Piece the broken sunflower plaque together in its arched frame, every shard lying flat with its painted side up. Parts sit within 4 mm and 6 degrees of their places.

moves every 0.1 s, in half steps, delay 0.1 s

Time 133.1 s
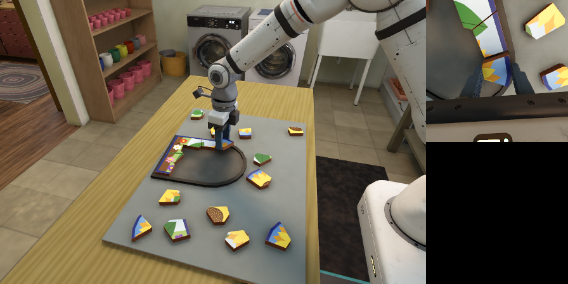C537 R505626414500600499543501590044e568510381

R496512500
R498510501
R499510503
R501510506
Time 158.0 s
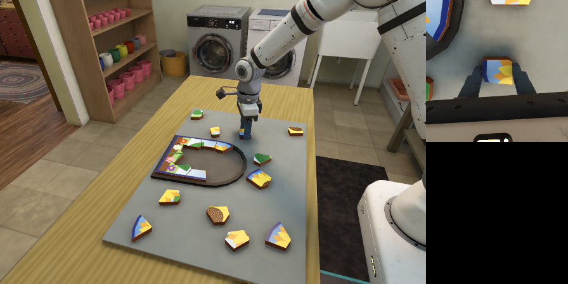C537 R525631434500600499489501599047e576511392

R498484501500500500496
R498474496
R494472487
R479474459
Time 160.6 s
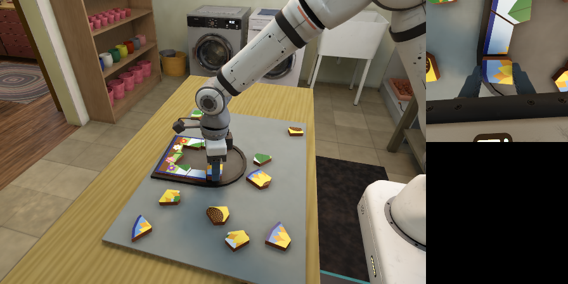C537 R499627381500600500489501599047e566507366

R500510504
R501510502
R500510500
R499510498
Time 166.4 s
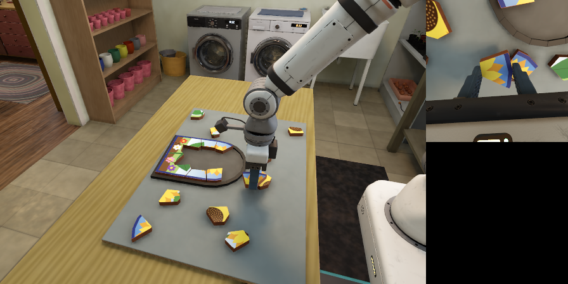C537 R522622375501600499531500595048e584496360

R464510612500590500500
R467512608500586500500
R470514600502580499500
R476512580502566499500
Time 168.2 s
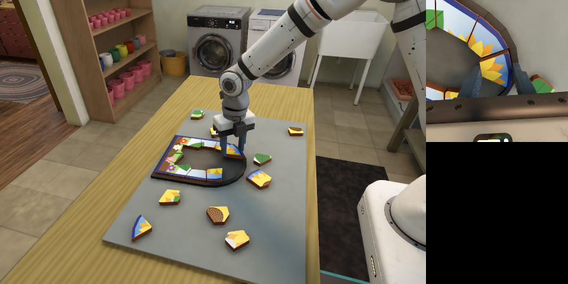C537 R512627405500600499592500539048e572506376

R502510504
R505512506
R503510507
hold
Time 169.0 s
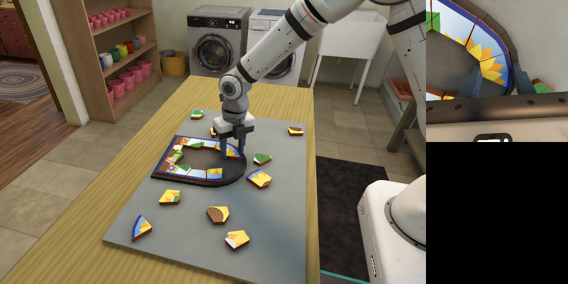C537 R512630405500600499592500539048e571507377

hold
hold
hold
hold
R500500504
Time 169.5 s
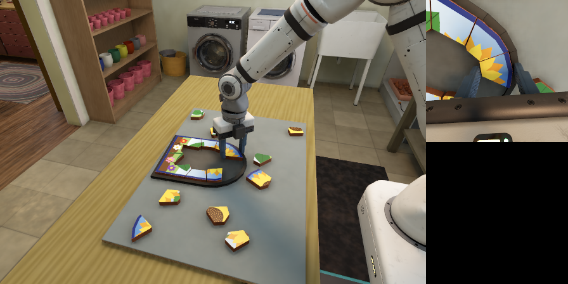C537 R512630405501600499592500539054e571507377

R500496504
R498486501
R496474495
R479470474500506500497
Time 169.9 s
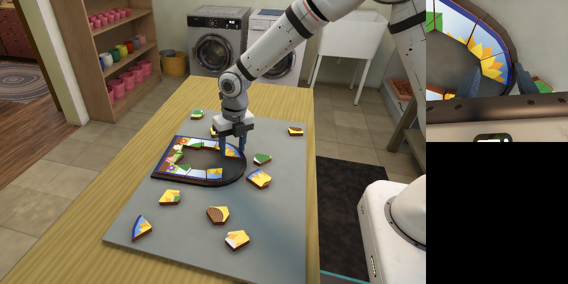C537 R512626405501600499592500539054e572506376

R455474446500514500500
R435482422500518500500
R427488415500520500500
R427494415498520501500
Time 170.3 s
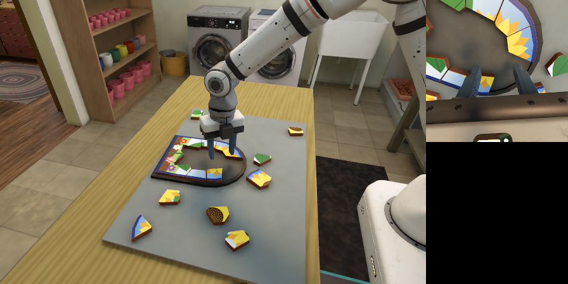C537 R500621390501600500596499528051e569506369

R429498414498520501500
R429502414498522501500
R429502414500522500500
R427504415500520500500
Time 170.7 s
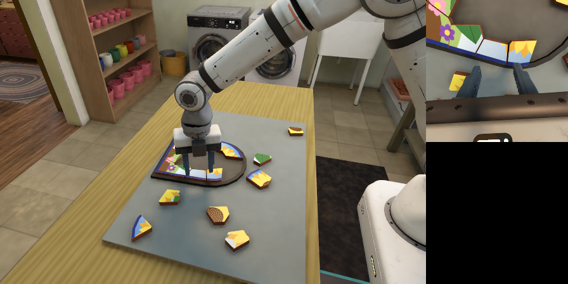C537 R485621372501600500599499513051e561510361

R427506415498520501500
R427510415499520503500
R430516416501520502500
R432520417500520500500
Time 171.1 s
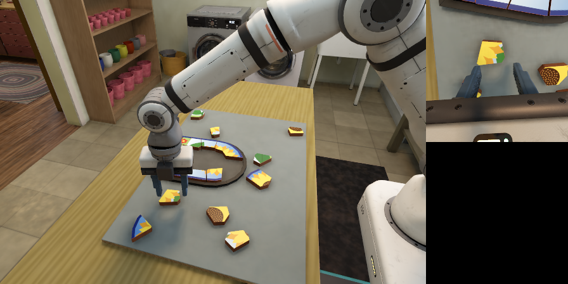C537 R469623353501600500600499498051e551517353

R436522424498518501500
R450522440498516501500
R468520460498510501500
R483514482
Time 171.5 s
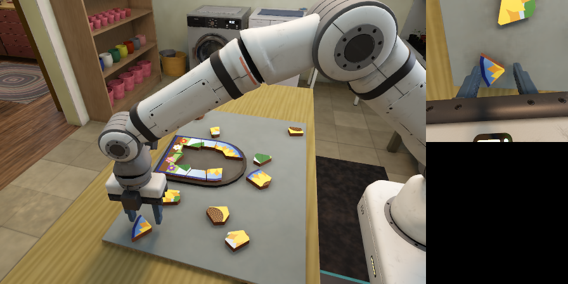C537 R458627340501600500599499486051e543526347

hold
R501502502500502500500
hold
R501502502
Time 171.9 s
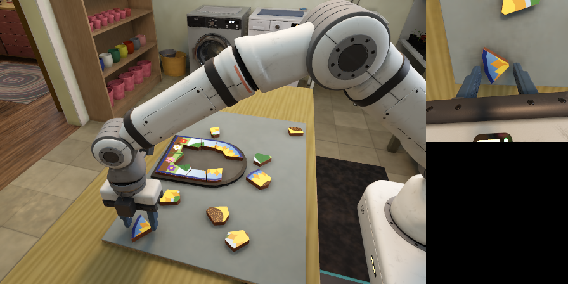C537 R457627339501600500599499485051e542527346

hold
R501508502
R499520498
R499524498
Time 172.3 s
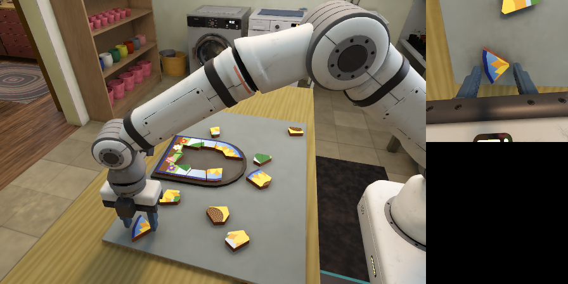C537 R457629338501600500599499485051e541527346

R500516500
R501506502501500502487
hold
hold
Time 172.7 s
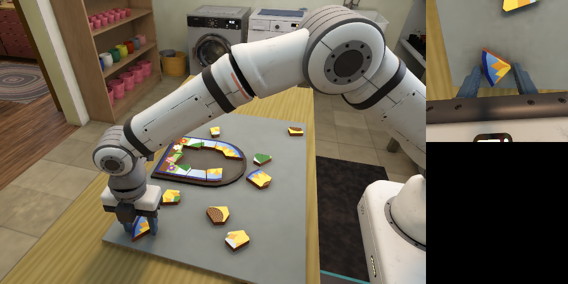C537 R457631338500600500599500485045e541528346

hold
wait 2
R502498504498500501496
R502490504
R504478505500498500500
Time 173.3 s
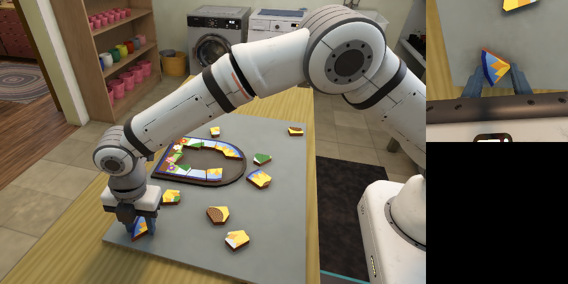C537 R457630338500600500599500485041e541527346

R507470506499494498500
R523470520499476498500
R546476542500446500500
R563480559500424500500
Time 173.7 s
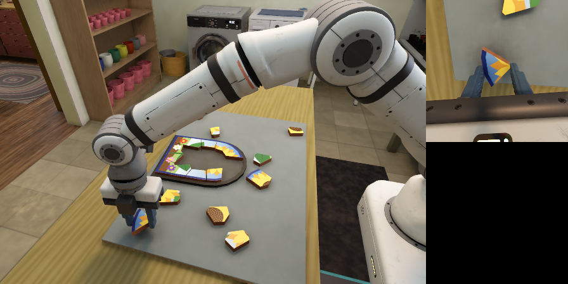C537 R459625340501600500600499493041e544524347

R570486564500414500500
R570494564499414498500
R570500564499414498500
R570500564499412498500
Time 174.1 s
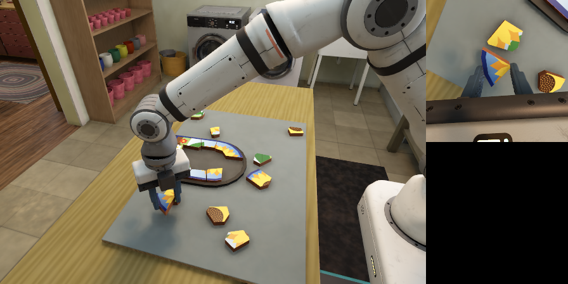C537 R474622354500600499583500556041e556512354

R572502563500412500500
R572504563502414499500
R570504564502414499500
R570506564499412498500
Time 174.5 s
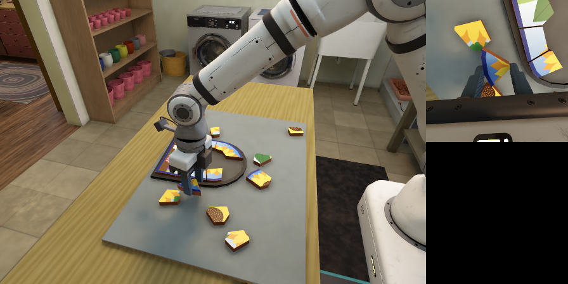C537 R489622367500600500534500594041e565506359

R570510564499412498500
R567512563500416500500
R563512559502422499500
R551512547502438499500
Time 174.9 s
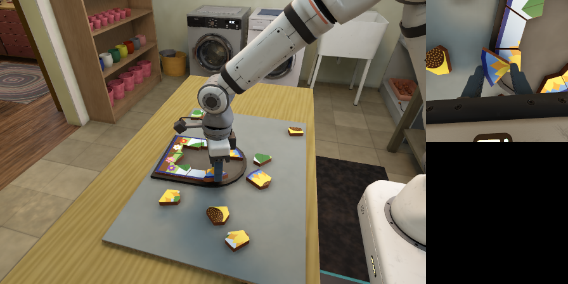C537 R504623380500600499473501596041e572503365

R532512531499458498500
R517508518499476498500
hold
hold
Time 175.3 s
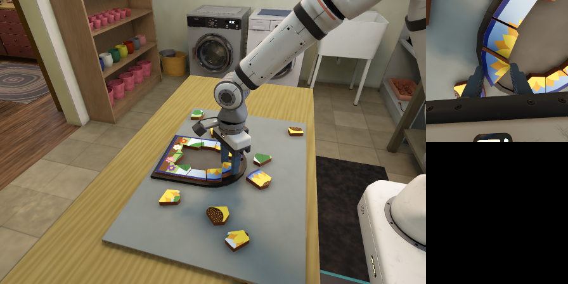C537 R510625385501600499448501585041e573502367

hold
hold
R499504503
R501506502500498500500
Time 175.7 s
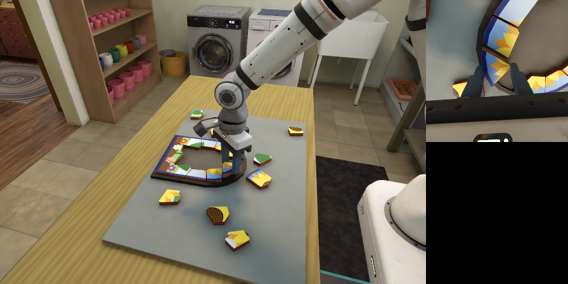C537 R510625385501600500448501585041e573502366

R502510504
R502512504
R500512504
R496512506
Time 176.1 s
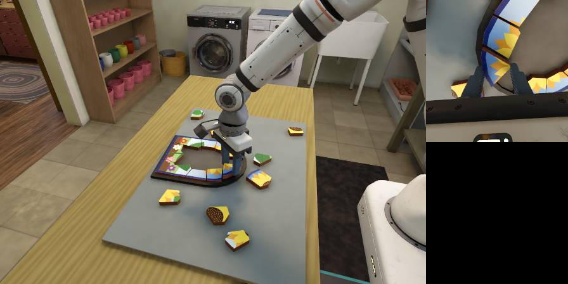C537 R510626385501600500447501585041e573503367

R497510508
R499510507
R499510503
R499510498
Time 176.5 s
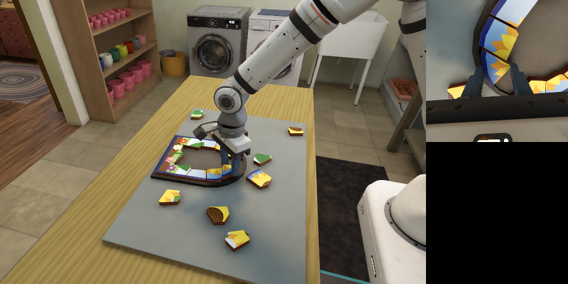C537 R509628386501600500447501585041e571504368

R499508494
R500506496
R499504498
hold
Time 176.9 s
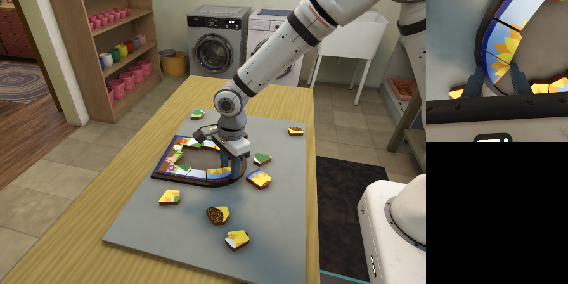C537 R509629385501600500447501585041e570504367

hold
hold
R501504502498500501510
R501504502498500501506
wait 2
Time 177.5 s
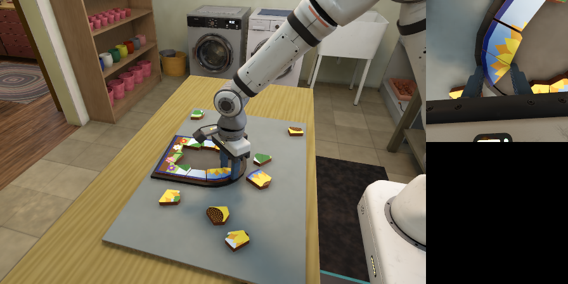C537 R509629385501600499447501585047e570504367

R500500504
R502494504
R505486502
R513476499
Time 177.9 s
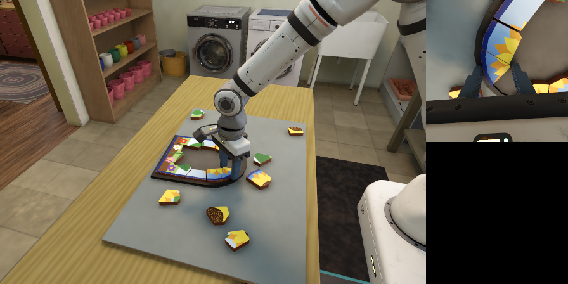C537 R509629385501600499447501585047e571504367

R543478489500500500523
R587490474
R601504470
R578516479500502500500
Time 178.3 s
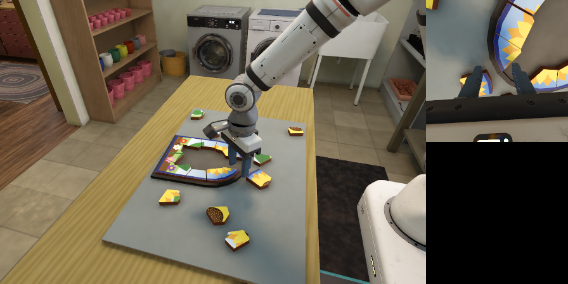C537 R519625382501600499447501585048e579499364

R542518491
R517512499
hold
hold
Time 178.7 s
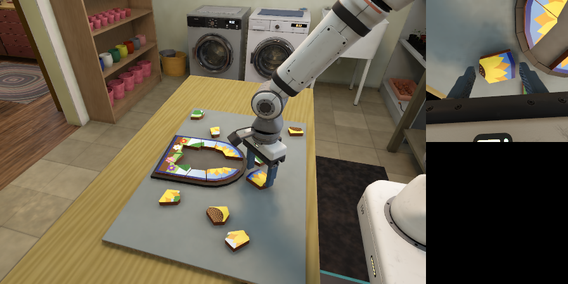C537 R530627378500600500448500585070e585496362

hold
hold
R502514504
R502524504
